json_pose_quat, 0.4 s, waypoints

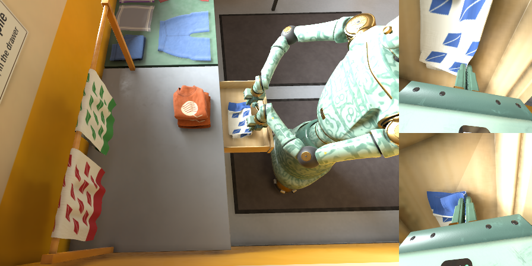R 461 -186 726, 14 -3 -99, -99 0 -14, 5. L 463 -16 724, 15 -3 -99, -99 0 -15, 3. Base. Camera 762 532 1896, 0 -41 -91, -100 2 -1
{"right": {"position": [0.461, -0.186, 0.726], "rotation": [0.040, -0.703, 0.708, -0.063], "gripper": 0.005}, "left": {"position": [0.463, -0.016, 0.724], "rotation": [0.042, -0.705, 0.705, -0.062], "gripper": 0.003}, "base": [0.000, 0.000, 0.000]}

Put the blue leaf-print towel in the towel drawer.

{"right": {"position": [0.453, -0.186, 0.722], "rotation": [0.027, -0.704, 0.708, -0.048], "gripper": 0.002}, "left": {"position": [0.456, -0.016, 0.720], "rotation": [0.030, -0.706, 0.706, -0.047], "gripper": 0.001}}
